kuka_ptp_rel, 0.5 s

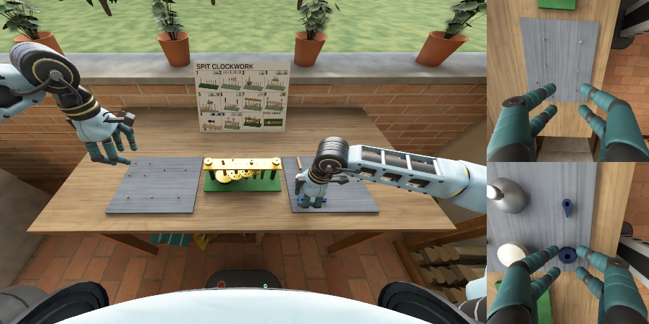R joints 78 62 -94 126 -103 82 65, 372 -206 41, 0 0 -100, -100 -1 0, 23, tips 19 -20 131, 19 20 131, -19 20 131, -19 -20 131. L joints 114 74 -102 112 -80 99 -140, 422 334 211, 0 0 -100, -100 -5 0, 33, tips 19 24 131, 19 -25 131, -19 -24 131, -19 24 131. Torso joints 679. Base. Head 0 52. Camera 128 0 552, 61 0 -79, 0 -100 0

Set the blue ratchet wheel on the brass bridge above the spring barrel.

R: PTP_REL {A1 -1.11, A2 -0.01, A3 -0.73, A4 -0.62, A5 -1.38, A6 -1.20, A7 -0.29}
R: GRIP(23.8)
L: GRIP(33.1)
